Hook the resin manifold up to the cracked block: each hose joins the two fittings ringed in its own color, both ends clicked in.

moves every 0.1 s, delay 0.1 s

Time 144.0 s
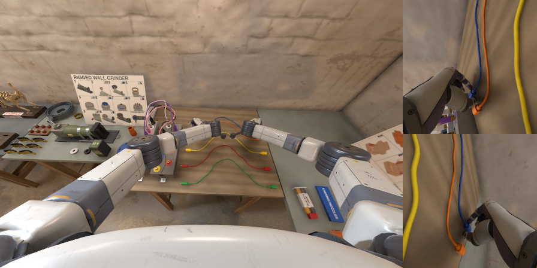C552 R587665379564577501502498600010t515529624i515565625m507544574r490540566l479539560e604596294 L488665381436576503498502400010t515471624i515436625m506456574r490460566l478461560e456601307 E500552

hold
hold
Rt500505500i500495500 Lt500496500i500503500
hold
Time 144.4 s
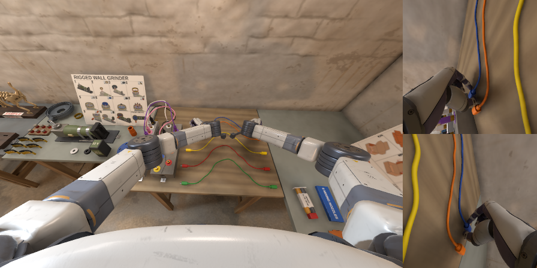C552 R587666379564577501502498600009t514530624i515564625m507544574r490540566l479539560e604596294 L488665381436576503498502400009t515470624i515436625m506456574r490460566l478461560e456602307 E500552

Ri500495500 Li500504500
Rt501505500i501495500 Lt500496500i500504500
Rt501503499i501496499 Li500504500
Rt501508497i501491497m500500498r500500498l500501498 Lt501500500i500501500
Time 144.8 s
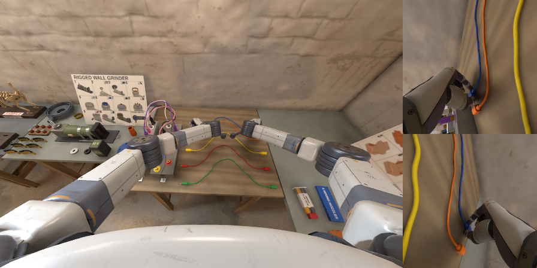C552 R587665379564577501502498600003t514533625i516560626m507544574r490540566l479539560e604596294 L488665381436576503498502400004t515467624i515439626m506456574r490460566l478461560e456602307 E500552

Rt502512496i502488495m500500497r500500497l501500497 Lt501495498i501505498m500500499r500500499l500500499
Rt501508498i501493498 Lt502490496i502510496m500500497r500500497l501500497
Rt501506499i501496499m500500497r500500497l501500497 Lt501486495i502513495
Rm500500497r500500497 Lt501487496i502512496m500500497r500500497
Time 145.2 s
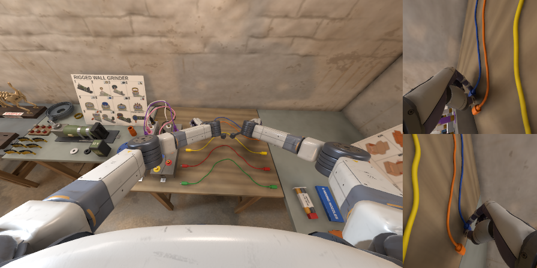C552 R587666379564577501502498600003t514534624i516560625m507544570r490540562l479539556e604596294 L488665381436576503498502400002t515466623i516441625m506456572r490460563l479461557e456602307 E500552

Rm500500497l500500498 Lm500500497r500500497l501500497
Rm500500497r500501497l500501498 Lm500500497
Lm500500497r500500497
Rm500500497 Lm500500497r500500497l500500498
R500495500t501507498i500493498r499501499l500501499 L500495500498500499500t502485495i502515494m500500497l500500498
